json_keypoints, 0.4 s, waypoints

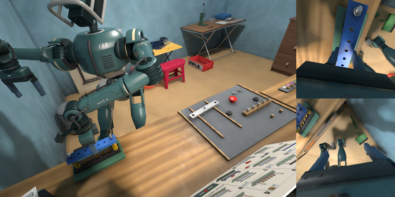R 329 -255 310, 0 0 -100, 0 -100 0, 110. L 471 30 105, 1 -1 -100, -86 -50 0, 40. Base. Camera 826 359 623, -79 -13 -60, -7 99 -13
{"right": {"points": [329.4, -254.5, 430.0, 329.4, -189.6, 310.0, 329.4, -319.6, 310.0]}, "left": {"points": [469.5, 31.5, 224.9, 444.9, 14.7, 104.9, 496.6, 44.8, 105.0]}, "base": [0.0, 0.0, 0.000]}

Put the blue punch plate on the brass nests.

{"right": {"points": [329.3, -254.7, 430.0, 329.3, -189.7, 310.0, 329.4, -319.7, 310.0]}, "left": {"points": [469.5, 31.4, 222.5, 449.2, 17.1, 102.4, 492.5, 42.3, 102.5]}, "base": [-0.1, 0.2, 0.000]}
